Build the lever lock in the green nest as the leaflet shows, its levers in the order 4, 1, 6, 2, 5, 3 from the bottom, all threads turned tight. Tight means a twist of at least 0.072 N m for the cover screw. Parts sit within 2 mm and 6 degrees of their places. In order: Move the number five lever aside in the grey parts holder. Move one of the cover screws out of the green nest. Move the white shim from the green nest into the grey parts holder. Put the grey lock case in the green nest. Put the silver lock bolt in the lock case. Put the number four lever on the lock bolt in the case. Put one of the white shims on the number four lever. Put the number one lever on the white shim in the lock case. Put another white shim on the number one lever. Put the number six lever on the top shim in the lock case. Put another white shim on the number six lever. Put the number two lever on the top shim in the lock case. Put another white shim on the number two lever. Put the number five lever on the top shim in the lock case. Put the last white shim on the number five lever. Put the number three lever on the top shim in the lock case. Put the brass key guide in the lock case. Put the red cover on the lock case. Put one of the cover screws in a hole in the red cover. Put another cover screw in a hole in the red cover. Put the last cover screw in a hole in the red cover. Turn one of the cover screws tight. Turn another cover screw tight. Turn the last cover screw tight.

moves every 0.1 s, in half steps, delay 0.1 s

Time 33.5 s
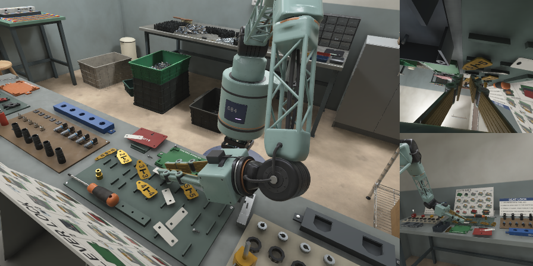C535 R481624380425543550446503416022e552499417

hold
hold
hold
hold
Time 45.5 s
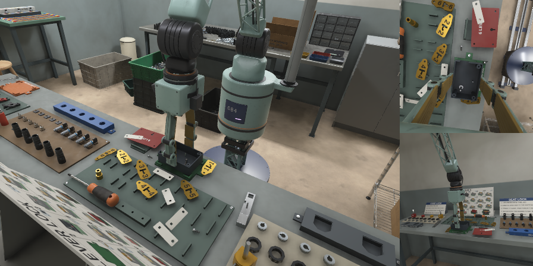C535 R487620400500600499552500585083e521446470

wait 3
R500502500498500498500
R500504500496500498500
R498506500496500498500
R500504500
R500506500
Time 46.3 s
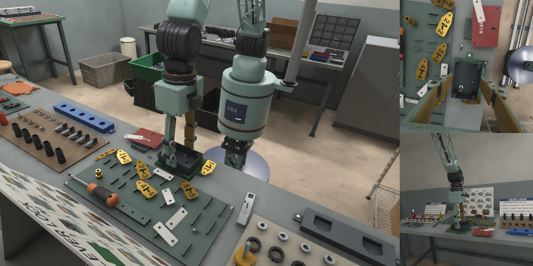C535 R487621400502600498552501585083e520446470

R500506500
hold
hold
R500500500
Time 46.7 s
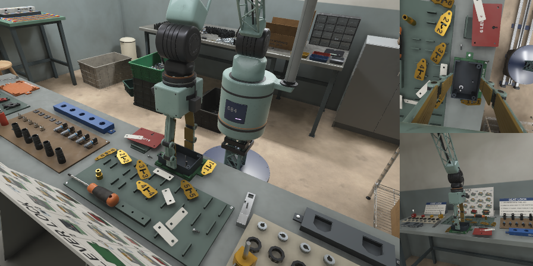C535 R487622400502600498552501585083e519447469

hold
R500502500500500500510
R500502500500500500507
hold
hold
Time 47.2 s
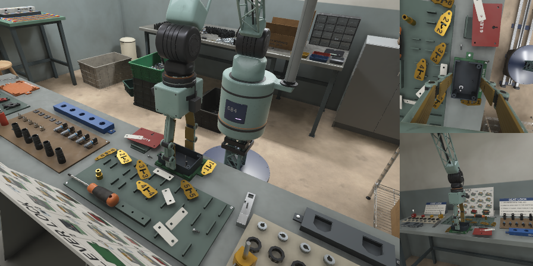C535 R487623400502600498552501585091e519447469

hold
hold
R500484498
R503470494500496500500
R514464481500484500500
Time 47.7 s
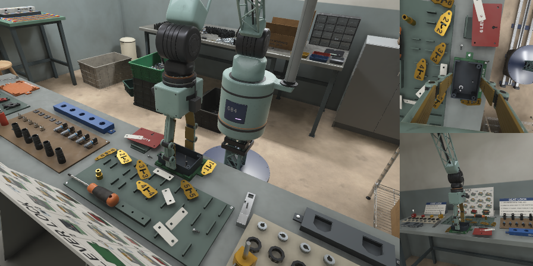C535 R487620400502600497552501585090e520445471

R528474464500468500460
R542486440500448502460
R554496423500434502460
R561504411500426502460
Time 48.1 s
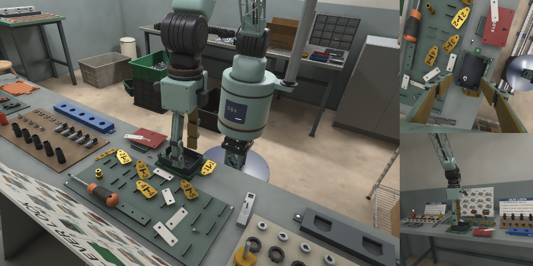C535 R494615390501600498525502597083e526447466

R561502411500426502460
R561500411498426500468
R561502411498428500500
R561502411496428500500
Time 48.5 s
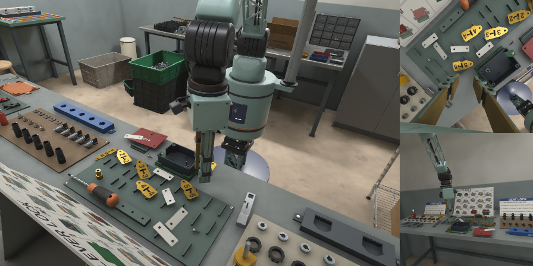C535 R508616371501600500470500595033e534454455

R563502412496428498500
R561500413496428498500
R556500415496432500500
R549504430496442500500
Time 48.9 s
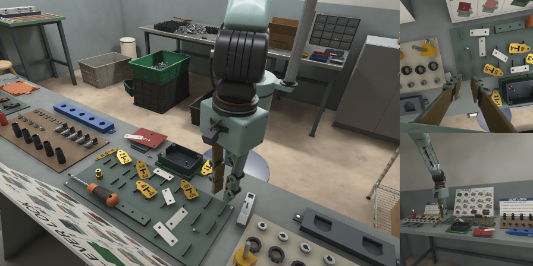C535 R519616355501600501429500570030e539460447

R537506445496456498500
R521512466496474498500
R510516483496488500500
R505522494
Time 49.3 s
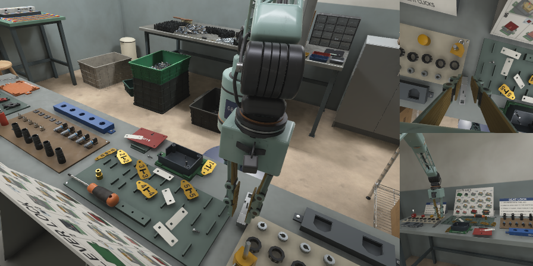C535 R528617342501600501409501541030e544468439

R502520498
R500512500498500498500
hold
hold
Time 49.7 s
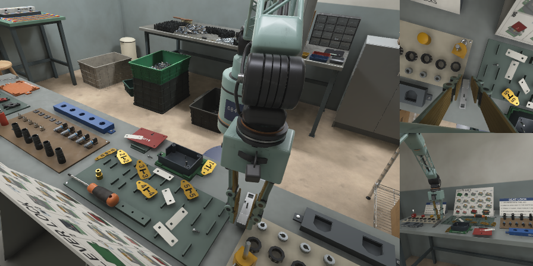C535 R528621342502600500408501540030e544469438

hold
hold
R500512500500500502500
R500524500502500502500
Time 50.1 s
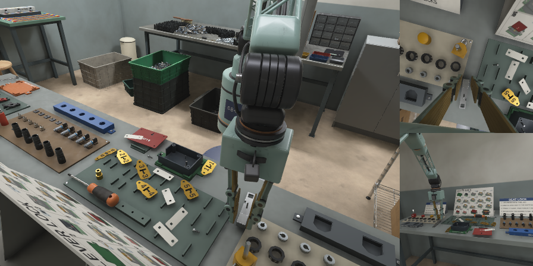C535 R528621342501600500409501540030e544469438

R502528500
R500522500
R500512502
hold
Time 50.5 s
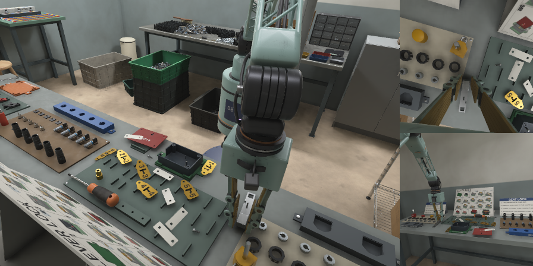C535 R529626342501600501408501540030e544472436

hold
R500500498500500500482
hold
R500500500
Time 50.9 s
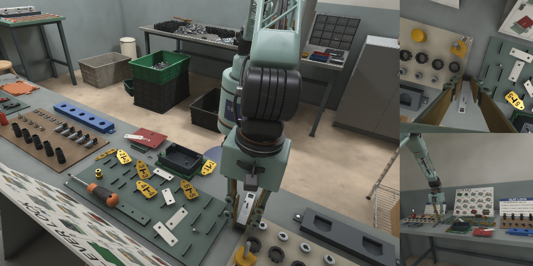C535 R529626342501600501408501540027e544472436

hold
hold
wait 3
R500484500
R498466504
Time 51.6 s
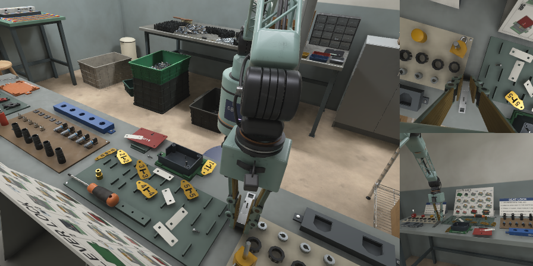C535 R529626342501600501409501540022e544471436

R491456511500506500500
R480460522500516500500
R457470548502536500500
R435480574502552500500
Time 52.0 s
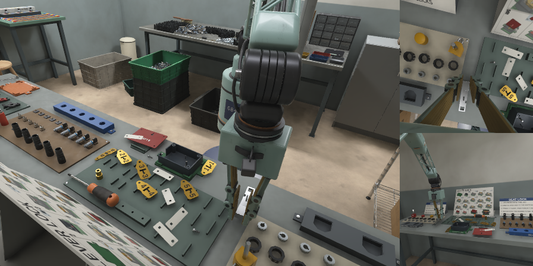C535 R525618346500600500412501548023e542464442

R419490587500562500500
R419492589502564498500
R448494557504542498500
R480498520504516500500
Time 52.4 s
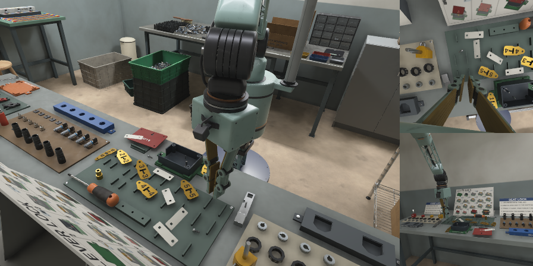C535 R509615363501600499442502581012e533456453

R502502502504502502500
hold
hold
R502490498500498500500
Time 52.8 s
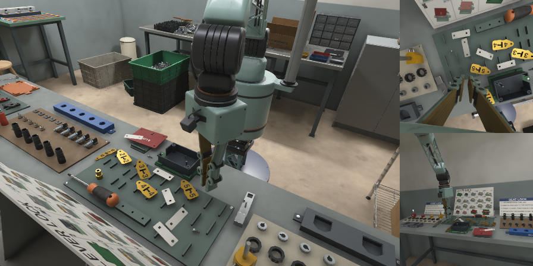C535 R509615364501600500444501583012e533456452

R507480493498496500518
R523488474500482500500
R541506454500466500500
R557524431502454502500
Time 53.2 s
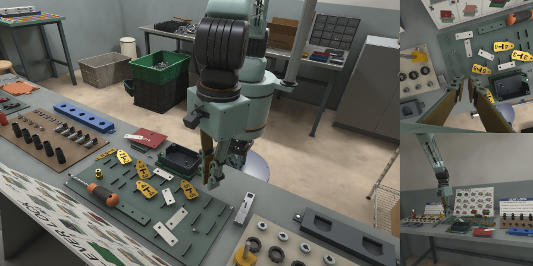C535 R512613360501600499437501577025e536457450

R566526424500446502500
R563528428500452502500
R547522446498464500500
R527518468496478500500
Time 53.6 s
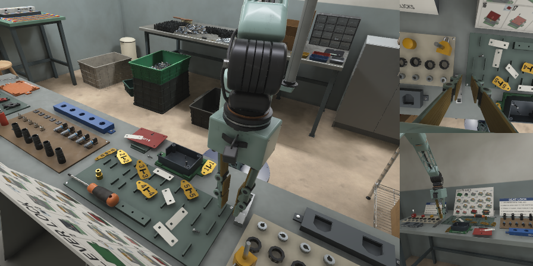C535 R525618346499600501414499551030e543467439

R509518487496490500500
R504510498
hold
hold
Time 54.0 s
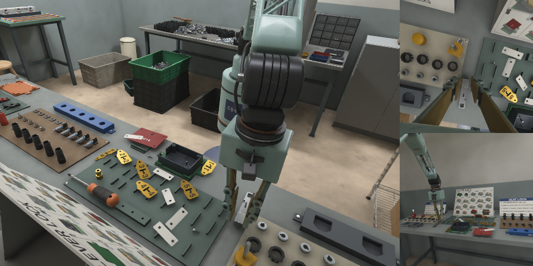C535 R527621343499600500410499544030e544469438

hold
hold
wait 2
R500500498
R502500498
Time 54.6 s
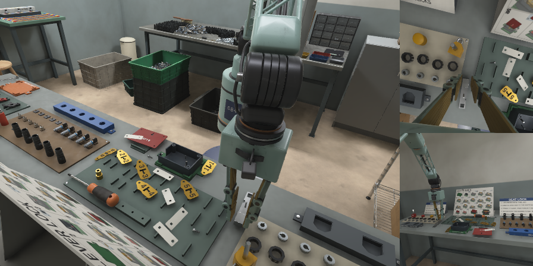C535 R527621343500600500410500544030e544468438

hold
hold
hold
R500514500
R500526498500500498500
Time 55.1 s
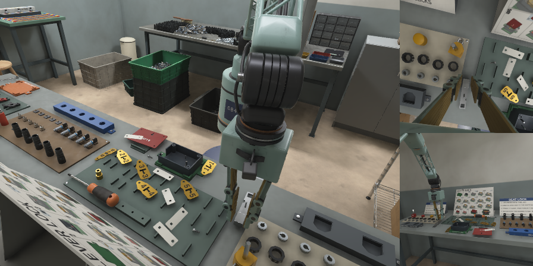C535 R527621343500600500410500544030e544469438

R500528498
R500520500
R502510502
hold
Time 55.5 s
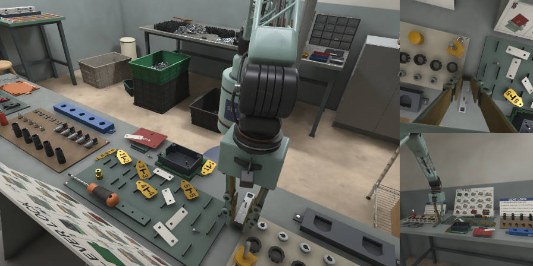C535 R527626343500600500410500544030e543471436

R500502500500500500480
hold
hold
hold
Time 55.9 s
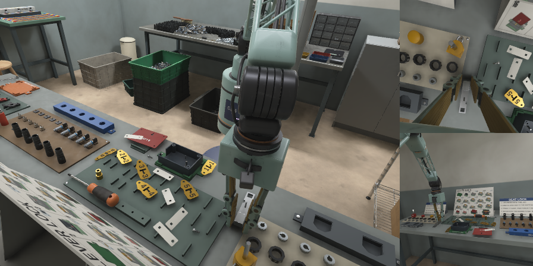C535 R527626343501600500410501544024e543471436

hold
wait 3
R500496500
R500488500
R500480500
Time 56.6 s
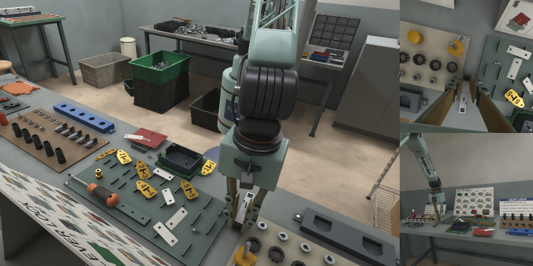C535 R527626343500600500410501544022e543471437

R500478500
R500482500
R500486500
R500490500
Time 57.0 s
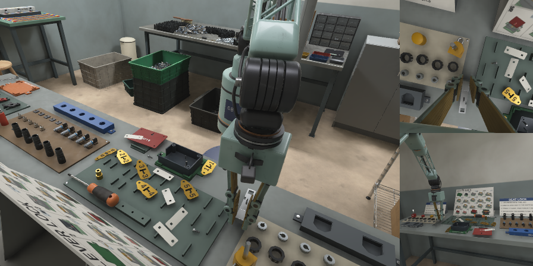C535 R527623343500600500410501544022e544469438

R500496500
hold
hold
hold
R500490500
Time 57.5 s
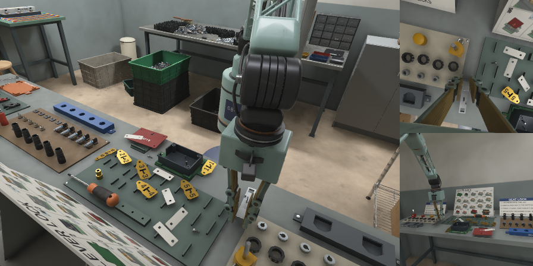C535 R527622343500600500410501544022e544469438

R498480504502502500500
R486476517502510500500
R473480530500520500500
R460488544500530500500
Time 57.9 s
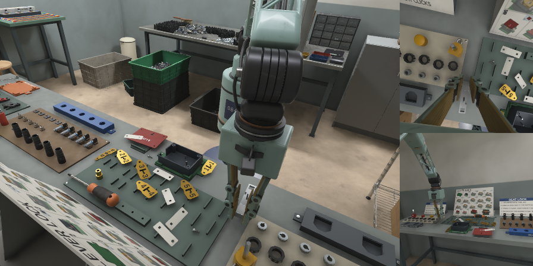C535 R526618345500600500413500549022e543465441

R453492554502538500500
R450494556502540498500
R450494556502540500500
R450494556504540500500
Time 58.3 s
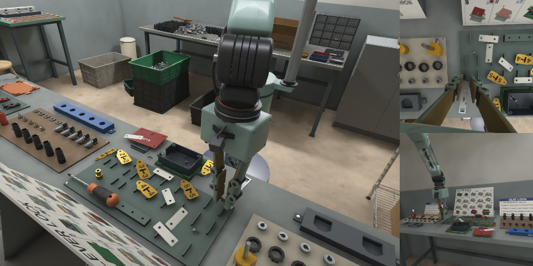C535 R515617356501600499430501571022e537459449

R452496556504540500500
R450494556504540500500
R450492556502540500500
R450496556502540502500
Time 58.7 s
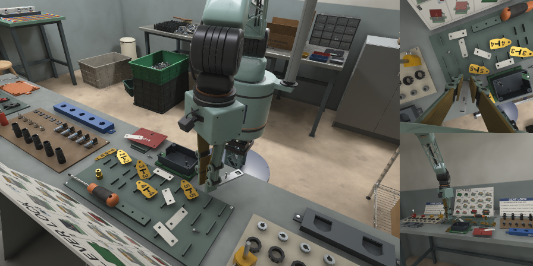C535 R505615368500600499454501589022e531454456

R450496556502540502500
R452494556502540500500
R451494554504540500500
R450494556504540500500
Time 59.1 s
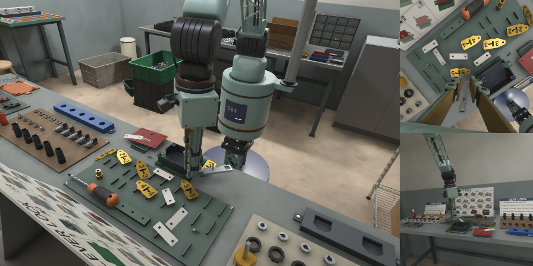C535 R494615380500600499483501599022e525450462

R450494556502540500500
R452494556502542500500
R450494556502542500500
R450494556502542500500
